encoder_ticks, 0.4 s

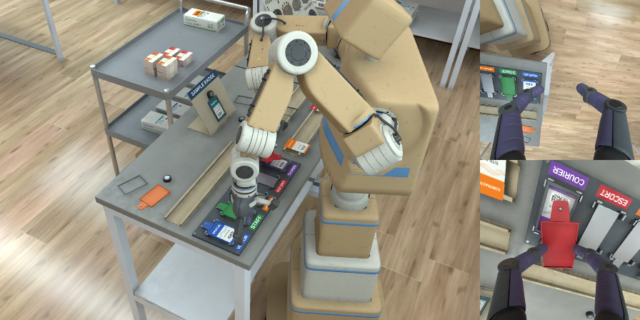R joints 87 19 -111 112 -70 -11 97, 302 -165 68, -1 0 -100, 9 100 0, 41, tips 0 -29 146, 0 29 146. L joints 139 -17 146 126 36 19 73, 324 333 225, 0 0 -100, 22 98 0, 53, tips 0 35 146, 0 -35 147. Torso joints 621. Base. Camera 261 1165 1204, 7 -75 -66, -100 -8 0
3033,2266,781,3319,1249,1920,3148,41,0,-29,146,0,29,146,3628,1853,3711,3481,2456,2264,2879,53,0,35,146,0,-35,147,621,0,0,2048

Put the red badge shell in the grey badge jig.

3059,2227,748,3321,1284,1931,2849,26,0,-14,142,0,6,139,3630,1853,3710,3481,2456,2266,2879,53,0,35,146,0,-35,147,620,0,0,2048
